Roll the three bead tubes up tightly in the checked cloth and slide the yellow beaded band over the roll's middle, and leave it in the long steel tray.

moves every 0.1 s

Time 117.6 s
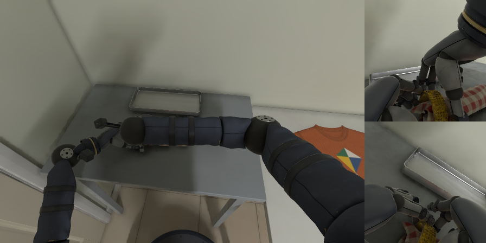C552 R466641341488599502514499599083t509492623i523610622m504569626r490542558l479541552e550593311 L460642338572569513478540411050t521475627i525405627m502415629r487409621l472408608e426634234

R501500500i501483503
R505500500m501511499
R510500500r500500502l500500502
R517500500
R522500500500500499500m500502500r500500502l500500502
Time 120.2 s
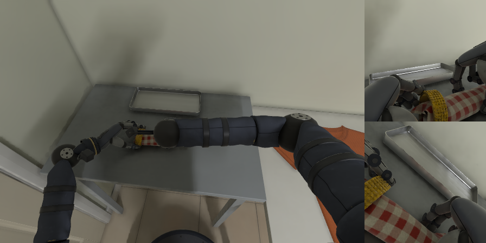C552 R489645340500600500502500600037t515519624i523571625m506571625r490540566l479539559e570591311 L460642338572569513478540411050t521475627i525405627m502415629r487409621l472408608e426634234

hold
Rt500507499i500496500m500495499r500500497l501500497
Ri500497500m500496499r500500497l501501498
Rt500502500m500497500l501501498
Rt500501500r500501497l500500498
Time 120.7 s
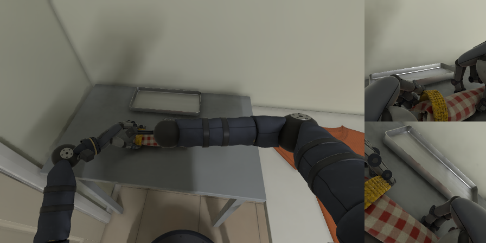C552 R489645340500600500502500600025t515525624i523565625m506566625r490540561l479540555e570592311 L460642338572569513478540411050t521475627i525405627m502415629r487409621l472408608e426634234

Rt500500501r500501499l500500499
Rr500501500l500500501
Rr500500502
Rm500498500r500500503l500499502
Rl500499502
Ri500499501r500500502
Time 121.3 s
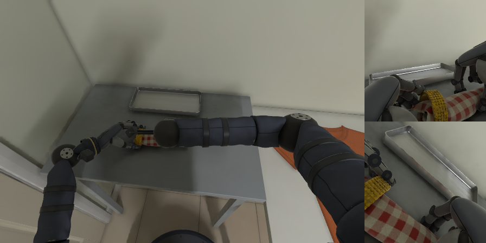C552 R489644340500600500502500600025t515525625i523565625m506565625r490541563l479539556e570591311 L460642338572569513478540411050t521475627i525405627m502415629r487409621l472408608e426634234

Rl500500502
Rm500498500r500500501
Ri500499500
Ri500499500m500497500r500500501
Rt500501500 L502500500
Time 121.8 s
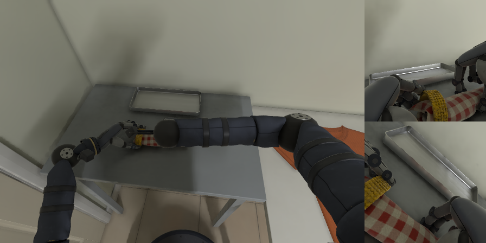C552 R489644340500600500502500600024t515525625i523564626m506564626r490541564l478539558e570591311 L460642338572569513478540411050t521475627i525405627m502415629r487409621l472408608e426634234

Rt500502500i500499500 L505500500500498500500
Ri500499500 L507499499500497499500
R500500499i500499500 L508500499500497499500e502501493
Rm500498499 L508500499500497499500e498500493
Rt500502499i500499499 L507500499500497499500e498499493
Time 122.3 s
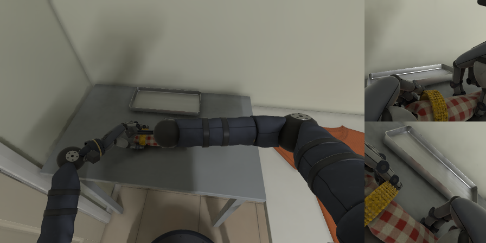C552 R489644340500600500502500600022t515525625i523562626m506563626r490541565l478539558e570591311 L463642338572568516483540410050t521475627i525405627m502415629r487409621l472408608e427634232

Ri500499500 L508500499500497499500e498499494
Rm500498500 L508500499500496499500e499500494
Rt500502500 L508500499500496499500e499500494
L508500499500497499500e499499495
L507500499500498499500e499499496
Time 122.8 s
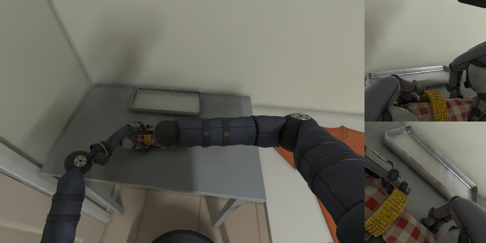C552 R489644340500600500502500600020t515526624i523562626m506562626r490541565l478539558e570591311 L468642338572566521489540409050t521475627i525405627m502415629r487409621l472408608e427634228

hold
Ri500499500
hold
hold
Rt500502500m500498500
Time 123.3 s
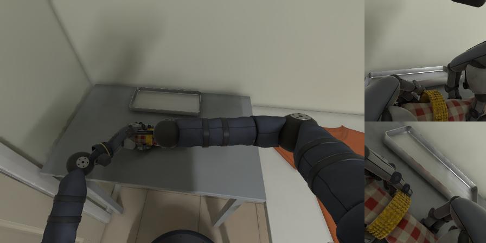C552 R489644340500600500502500600020t515526624i523561626m506562626r490541565l478539558e570591311 L469642338572566521490540409050t521475627i525405627m502415629r487409621l472408608e426634228

hold
hold
R500499500i500499499m500498499 L503500500
L507500500500500499500
R500498500t500502500i500499500 L508500500
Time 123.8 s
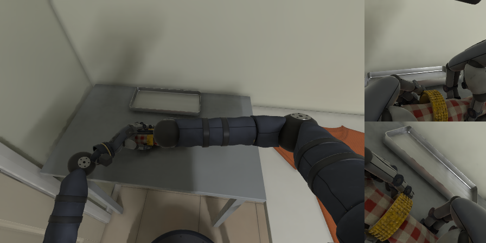C552 R489644340500600500502500600018t515527625i523560625m506560625r490541565l478539558e570591311 L470642338572566521491540409050t521475627i525405627m502415629r487409621l472408608e427634228

L508500499500500499500
R500498500 L508500499500500498500
R500498500i500499500 L507500500e497499500
R500498500t500502500m500498500 L507500500500500499500e493498500
R500498500 L507500499500500499500e494499500
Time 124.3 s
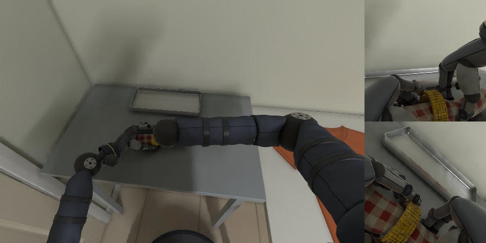C552 R489643340500600500502500600017t515528625i524560626m506559625r490541565l478539558e570591311 L474642338574564521491540409050t521475627i525405627m502415629r487409621l472408608e427634228

Ri500499500 L508500499500500498500
R501498500t500503499i500498499 L507500499
Rm500498499 L504500500
hold
Ri500498500
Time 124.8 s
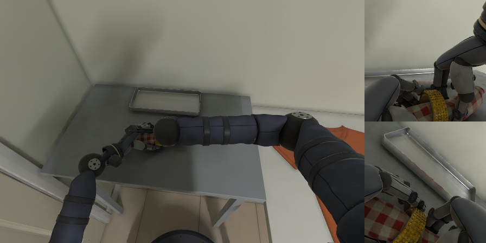C552 R489643340500600500502500600015t515529624i524560625m506558625r490541565l478539558e570591311 L477642337575563521492540409050t521475627i525405627m502415629r487409621l472408608e428634228

Rm500499500
hold
hold
hold
hold
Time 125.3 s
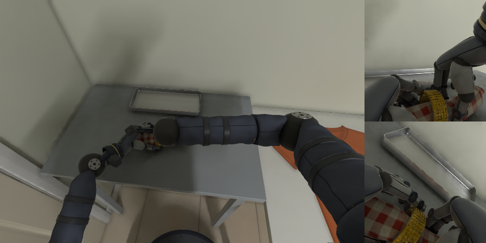C552 R489643340500600500502500600015t515529624i524560626m506558626r490541565l478539558e570591311 L477642337575563521492540409050t521475627i525405627m502415629r487409621l472408608e428634228

hold
hold
L501499500
R500499499500500502500 L500498500500500502500
R500498499500500505500 L500496500500500504500
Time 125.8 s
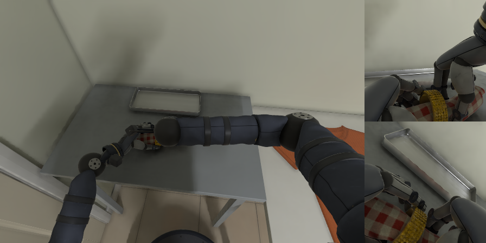C552 R489642339498600500502500600015t515529624i524560626m506558626r490541565l478539558e570591311 L477642338574564521491540409050t521475627i525405627m502415629r487409621l472408608e428634228

R500497500500500507500 L501493500500500506500
R500496501500500508500 L501492500501500508500
R501494502500500508500 L500490501501500508500
R501491503500500507500e511496499 L500487503500500507500
R500485506 L500483506500500504500
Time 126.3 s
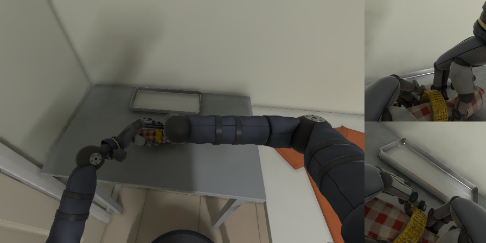C552 R488639341485599500502500600015t515529624i524560626m506558626r490541565l478539558e576591310 L477636339565573522486539409050t521475627i525405627m502415629r487409621l472408608e428634231

R500481509 L500480509
R500482509 L500481509
R500486507 L500486506
R500492503 L500492503
R501497500
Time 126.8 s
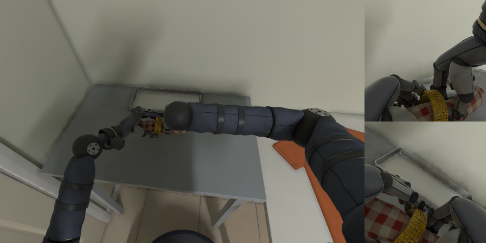C552 R488632344485599500502500600015t515529624i524560626m506558626r490541565l478539558e576587312 L477629342565573522486539409050t521475627i525405627m502415629r487409621l472408608e428634237

L500499500
hold
R500500502 L500499501
R500500509 L500499508
R501499517 L501500517500501500500
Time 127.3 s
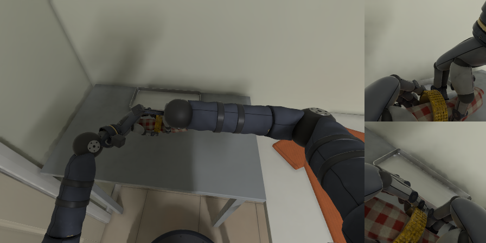C552 R489632347485599500502500600015t515529624i524559626m506558626r490541565l478539558e576587312 L477629345565573522486539409050t521475627i525405627m502415629r487409621l472408608e428634239

R501499527501501501500e498493504 L502500528
R502499535501502501500 L502499536500501500500
R502499538500502500500 L502499539500502500500e492490539
R502499538 L501499539e489487538
R501499537500501500500 L500499538500501500500
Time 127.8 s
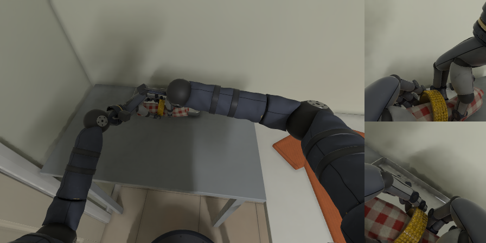C552 R490631366485599500505500600015t515529624i524559626m506558626r490541565l478539558e574583314 L478629364565573519483539409050t521475627i525405627m502415629r487409621l472408608e425630258

R502499538501502500500 L501499538
R502499538501502500500 L502499539501501500500
R502500537500502500500 L502500539501502500500
R502503536500502499500e481493505 L502503537500502499500e500480534
R501507534501502498500e477493504 L501509534500501498500e499481530
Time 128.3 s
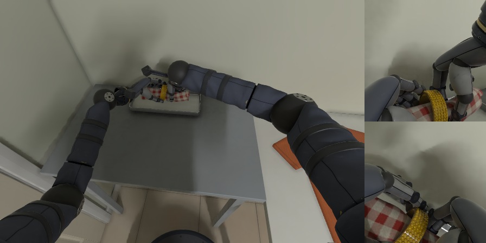C552 R491632387486599501508501600015t515529624i524559626m506558626r490541565l478539558e564581316 L479630385567572517480539410050t521475627i525405627m502415629r487409621l472408608e427621278

R501517523500501493500 L499522524500500493500e501488518
R500526511500500489500 L499532512499499489500e507497507
R500522504500500491500 L498527504499499492500e509501501
R500512500500500495500 L500515500500499495500e507502500
R501505499 L501506499
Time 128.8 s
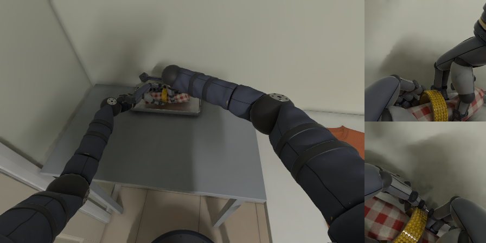C552 R491642392499600500509500600015t515529624i524559626m506558626r490541565l478539558e553581316 L479641390576563516486540410050t521475627i525405627m502415629r487409621l472408608e430618283

hold
hold
hold
Rr500499501
Rt500497500i500504500m500505500l500500501
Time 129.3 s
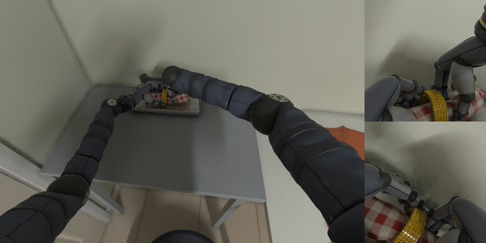C552 R491642392499600500509500600015t515529624i524560626m506558626r491540565l478539558e552581316 L479641390576563517486541410050t521475627i525405627m502415629r487409621l472408608e430618283

Rt500489500i500515500m500516500
Rt500484500i499517500m500518500
Rt500486500i499517500m500518500
Ri500510500
hold
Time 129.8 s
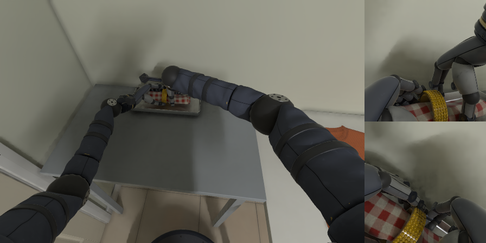C552 R491642392499600500509500600054t514512624i524581626m506581626r491540566l478539559e552581316 L479641390576563517486540410050t521475627i525405627m502415629r487409621l472408608e430618283

hold
hold
hold
Rm500502499
hold
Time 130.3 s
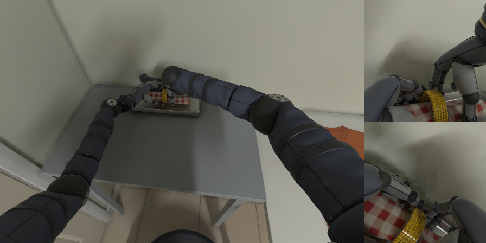C552 R491642392499600500509500600055t515511624i524582626m506582625r491540566l478539559e552581316 L479641390576563517486541410050t521475627i525405627m502415629r487409621l472408608e430618283

hold
hold
hold
Rm500502501
hold
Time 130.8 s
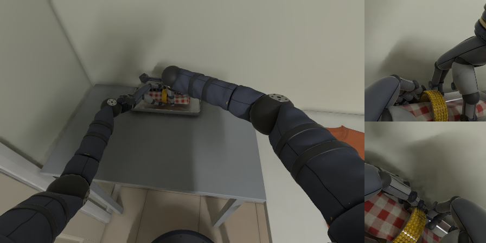C552 R491642392499600500509500600056t515511624i524582626m506583625r491540566l478539559e552581316 L479641390576563517486541410050t521475627i525405627m502415629r487409621l472408608e430618283

hold
R500499500m499501500
R500494499
R502486498
R504472495m500499500
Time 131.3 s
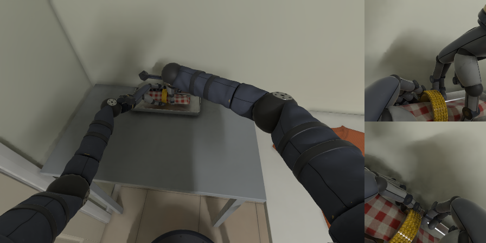C552 R492638391499600500509500600056t515511624i524582626m506584625r491540566l478539559e554580317 L479641390576563517486540410050t521475627i525405627m502415629r487409621l472408608e430618283

R508461490m501499500
R514465478
R520476467e540492499
R524482462e542494496
R525484460e539496494
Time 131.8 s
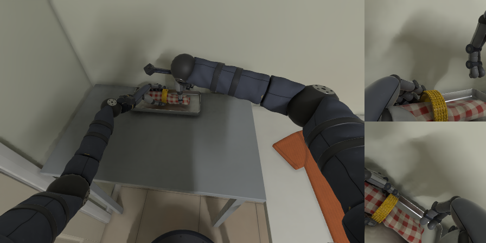C552 R501622376498600501509499600056t515511624i524582626m507583625r491540566l478539559e572575317 L479641390576563517486541410050t521475627i525405627m502415629r487409621l472408608e430618283

R524485460e536497492
R523485462e532496491
R519489468
R513493477
R507497488
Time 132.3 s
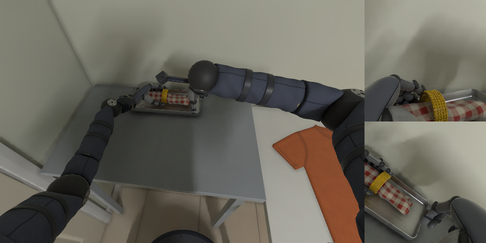C552 R511616360498600501509499600056t515511624i524582626m507583625r491540566l478539559e588574313 L479642391576563517486541410050t521475627i525405627m502415629r487409621l472408608e430618283

R502499496
hold
hold
hold
hold
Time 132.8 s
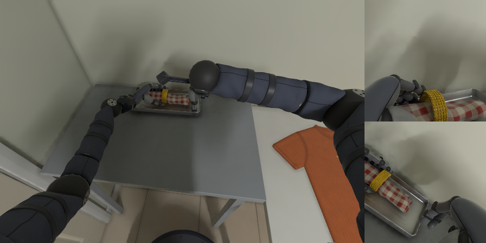C552 R512616359499600500509500600056t515511624i524582626m507583625r491540566l478539559e589574313 L479642390576563517486541410050t521475627i525405627m502415629r487409621l472408608e430618283

hold
hold
hold
hold
hold
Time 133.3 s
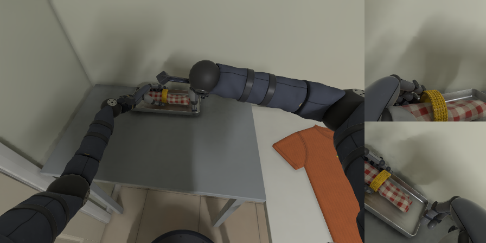C552 R512616359499600500509500600056t515511624i524582626m507583625r491540566l478539559e589574313 L479642390576563517486541410050t521475627i525405627m502415629r487409621l472408608e430618283

hold
hold
hold
Lt499490498i500500501m500498500r500498500l500498499
Lt497513499i499505502m500487500
